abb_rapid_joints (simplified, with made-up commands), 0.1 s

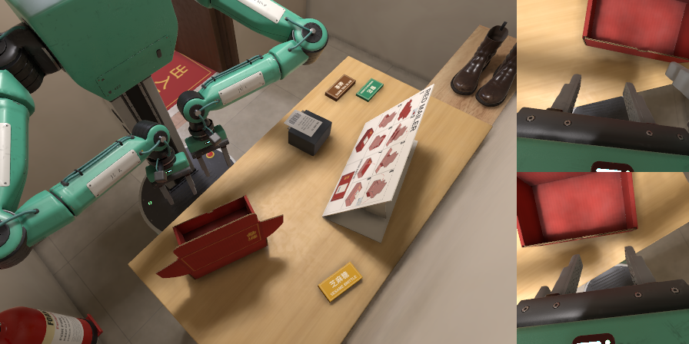R joints 76 36 -107 133 46 -91 122, 418 -133 166, 35 -12 -93, -33 -95 0, 60. L joints 68 23 -98 125 42 -87 86, 423 -1 166, 36 -12 -92, -32 -95 0, 60. Torso joints 758. Base. Camera 918 -222 994, -41 31 -86, 69 71 -8
T_ROB_R: MoveAbsJ [76.4,35.6,-107.3,132.7,45.6,-91.0,121.8], v10, fine, tool0;
T_ROB_R: g_MoveTo 60.2;
T_ROB_L: MoveAbsJ [68.5,22.8,-98.2,125.1,41.8,-86.8,86.3], v10, fine, tool0;
T_ROB_L: g_MoveTo 59.7;
Set_torso [758.4];
Set_base [0.0,0.0,0.0];

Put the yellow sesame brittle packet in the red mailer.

T_ROB_R: MoveAbsJ [76.4,35.7,-107.3,132.5,45.7,-90.7,121.5], v10, fine, tool0;
T_ROB_L: MoveAbsJ [68.5,22.8,-98.2,124.8,42.0,-86.6,86.1], v20, fine, tool0;
Set_base [3.5,-1.1,-0.4];
